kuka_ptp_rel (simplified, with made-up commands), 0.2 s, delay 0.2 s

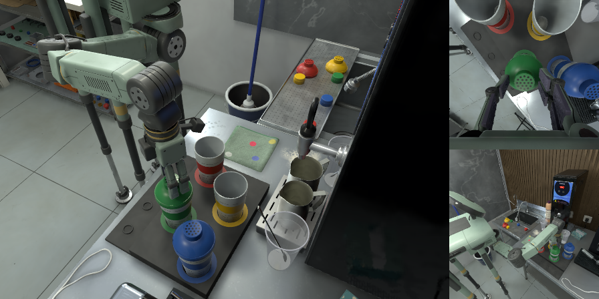R joints 90 108 -77 88 -72 103 -68, 609 -364 993, 0 0 -100, 94 -35 0, 56. Torso joints 612. Base. Camera 980 -653 1578, -42 54 -73, 79 61 0

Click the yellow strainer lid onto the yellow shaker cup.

PTP_REL {A1 -0.28, A2 1.32, A3 1.26, A4 0.16, A5 1.44, A6 1.11, A7 1.19}
